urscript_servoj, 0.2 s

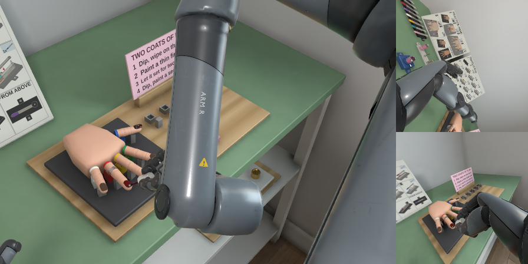R joints 94 35 -119 128 -138 102 35, 414 -145 103, 70 15 -70, 24 -97 3, 8, tips 17 34 123, 24 58 125, 6 59 125, -14 43 56. L joints -34 23 0 130 -88 22 -142, 441 168 267, 48 -86 15, -86 -43 28, 96, tips 17 13 122, 29 -106 123, 6 -107 125, -18 -107 121. Torso joints 683. Base. Camera 133 280 702, 31 -65 -69, -87 -49 8
servoj([1.6472, 0.6070, -2.0818, 2.2294, -2.4112, 1.7790, 0.6193]) # right
rq_move(235) # right
set_thumb([0.017, 0.034, 0.123]) # right
set_index([0.024, 0.058, 0.125]) # right
set_middle([0.006, 0.059, 0.125]) # right
set_ring([-0.014, 0.043, 0.056]) # right
servoj([-0.6008, 0.3960, 0.0055, 2.2747, -1.5273, 0.3824, -2.4814]) # left
rq_move(0) # left
set_thumb([0.017, 0.013, 0.122]) # left
set_index([0.029, -0.106, 0.123]) # left
set_middle([0.006, -0.107, 0.125]) # left
set_ring([-0.018, -0.107, 0.121]) # left
set_torso([0.683])
set_base([0.000, 0.000, 0.0000])

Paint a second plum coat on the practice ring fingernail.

servoj([1.6711, 0.6000, -2.0940, 2.2549, -2.3906, 1.7822, 0.6473]) # right
rq_move(255) # right
set_thumb([0.019, 0.049, 0.118]) # right
set_index([0.024, 0.050, 0.122]) # right
set_middle([0.006, 0.051, 0.121]) # right
set_base([0.000, 0.000, 0.0001])
